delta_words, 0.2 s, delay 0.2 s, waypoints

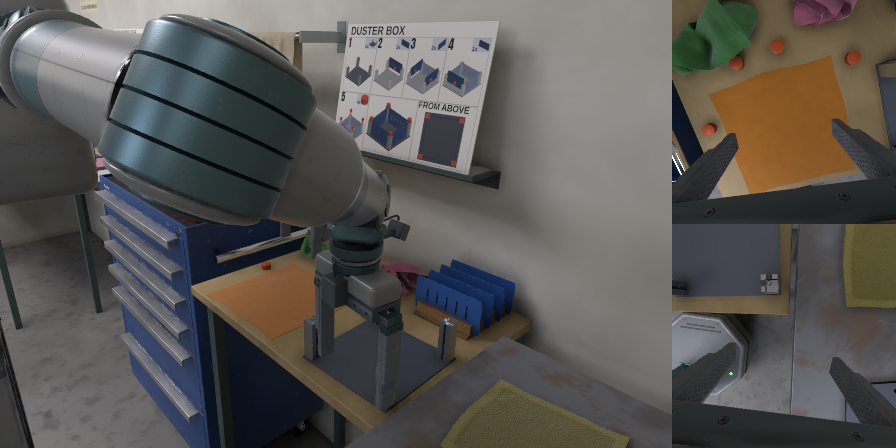R 28 444 579, 0 100 0, 57 0 -82, 128. L -81 444 1057, 0 100 0, 57 0 -82, 128. Base. Camera 1428, 0 36 93, 100 -1 0

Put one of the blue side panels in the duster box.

R right 0 tipaway 0 L left 15 away 5 B506491500
